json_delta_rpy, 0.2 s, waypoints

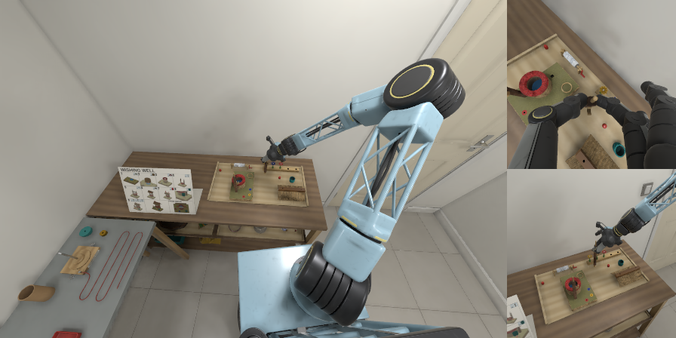R 749 31 233, 53 30 -80, 57 -82 7, 10, tips 0 -18 175, 30 94 176, 0 15 177, -30 97 175. Camera 17 194 996, 64 -7 -76, -10 -99 0

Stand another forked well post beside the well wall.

{"arm": {"position": {"x": 5.0, "y": 34.5, "z": 1.8}, "rotation": {"roll": 0.1, "pitch": 0.5, "yaw": 9.5}, "grip": 0.00, "thumb": {"thumb_x": 0.0, "thumb_y": 17.6, "thumb_z": -7.7}, "index": {"index_x": 0.0, "index_y": 0.0, "index_z": -0.1}, "middle": {"middle_x": 0.0, "middle_y": -25.2, "middle_z": -13.1}, "ring": {"ring_x": 0.0, "ring_y": -3.0, "ring_z": 1.1}}}
